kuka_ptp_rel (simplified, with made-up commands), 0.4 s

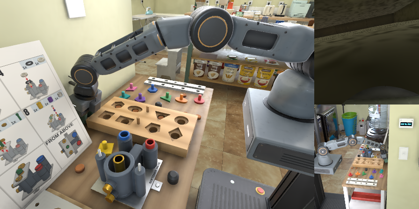R joints -21 72 43 -9 48 27, 704 224 24, 31 -1 -95, -1 -100 0, 22. Torso joints 511. Base. Camera 302 573 380, 30 -79 -54, -93 -36 2

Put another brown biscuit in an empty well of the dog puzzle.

PTP_REL {A1 -0.29, A2 -12.73, A3 16.62, A4 -0.71, A5 -3.81, A6 1.22}
GRIP(20.9)
